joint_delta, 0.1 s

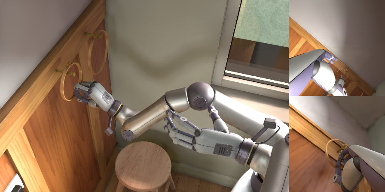R joints -25 67 74 0 -76 -21, 774 55 1052, 96 24 -11, 10 2 99, 0, tips 17 42 113, 23 55 114, 5 32 79, -11 28 70. L joints -85 -15 126 89 -88 -12, 286 90 1276, 83 -54 -16, -56 -81 -17, 106, tips 17 12 136, 28 -115 137, 6 -116 138, -18 -116 134. Camera 76 626 1928, 38 -58 -72, -83 -56 0

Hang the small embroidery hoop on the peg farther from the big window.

R501507494499500501500t502514491i499488489m500500500r500500500 L500500500500501500500
